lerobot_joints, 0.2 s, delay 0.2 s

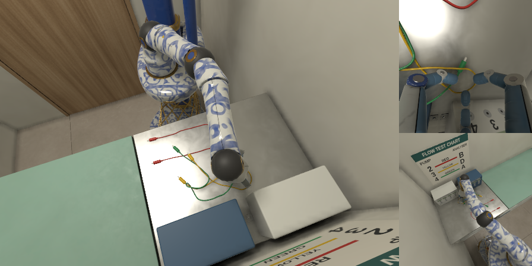R joints -43 70 -63 43 71 98 -89, 586 317 49, -20 22 -96, -7 97 24, 32, tips 0 -24 132, 21 12 132, -21 12 132. Torso joints 504. Base. Camera 761 218 731, -43 -4 -90, 0 100 -4
{"j1.pos": -43.4, "j2.pos": 70.2, "j3.pos": -63.1, "j4.pos": 42.8, "j5.pos": 71.0, "j6.pos": 97.8, "j7.pos": -88.9, "grip.pos": 22, "thumb_x.pos": 0.0, "thumb_y.pos": -23.7, "thumb_z.pos": 132.4, "index_x.pos": 20.7, "index_y.pos": 11.8, "index_z.pos": 132.5, "middle_x.pos": -20.7, "middle_y.pos": 12.2, "middle_z.pos": 132.4, "t1.pos": 504.5, "forward.pos": 0.0, "left.pos": 0.0, "turn_left.pos": 0.0}

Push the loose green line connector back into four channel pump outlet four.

{"j1.pos": -42.5, "j2.pos": 71.4, "j3.pos": -62.3, "j4.pos": 40.5, "j5.pos": 71.5, "j6.pos": 97.3, "j7.pos": -87.7, "grip.pos": 23, "thumb_x.pos": 0.0, "thumb_y.pos": -24.4, "thumb_z.pos": 132.9, "index_x.pos": 20.9, "index_y.pos": 12.4, "index_z.pos": 132.8, "middle_x.pos": -20.9, "middle_y.pos": 12.3, "middle_z.pos": 132.8, "t1.pos": 504.6, "forward.pos": 0.0, "left.pos": 0.0, "turn_left.pos": 0.0}
